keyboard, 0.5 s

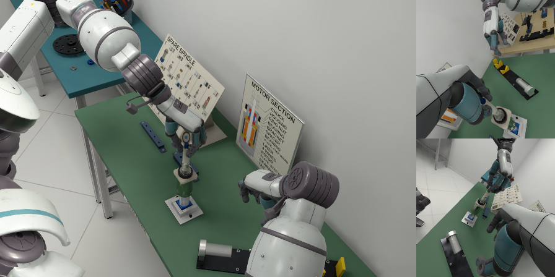R 179 860 612, -1 100 0, -50 -1 86, 41, tips 22 15 146, 22 100 148, 9 54 93. L -10 847 812, 5 100 -3, -98 5 21, 6, tips 22 -44 152, 35 -72 155, 8 -70 153. Base. Camera 1143, 5 70 71, 100 -7 0

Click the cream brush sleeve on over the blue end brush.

L> r6 x6
